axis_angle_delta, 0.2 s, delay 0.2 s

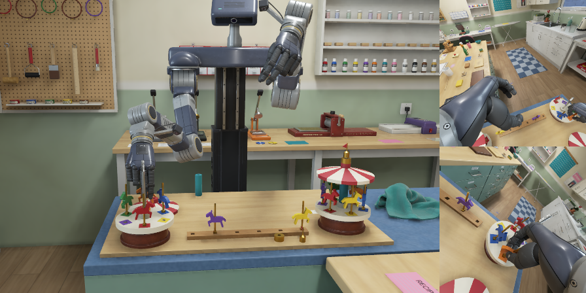R 631 -318 117, 7 -2 -100, 100 7 7, 3, tips 15 38 124, 24 55 125, 7 55 125, -10 43 56, -22 42 51. L 666 -6 434, 0 -50 -87, -100 0 0, 47, tips 15 -16 125, 24 -78 125, 7 -78 125, -10 -41 66, -21 -39 60. Base. Camera 1675 -220 470, -97 10 -21, 10 100 1

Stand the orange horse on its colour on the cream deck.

right position: 0.2 1.6 0.0; rotation: 0.00 0.00 -1.00 16.0; gripper: 0.0; thumb: 0.2 1.8 -0.7; index: -0.2 -0.9 -0.4; middle: -0.1 -1.0 -0.5; ring: 0.0 0.0 0.0; little: 0.0 0.0 0.0
left position: 0.0 0.0 0.0; gripper: 4.7; thumb: 0.0 0.0 0.0; index: 0.0 0.0 0.0; middle: 0.0 0.0 0.0; ring: 0.0 0.0 0.0; little: 0.0 0.0 0.0
base: 0.0 0.0 0.0
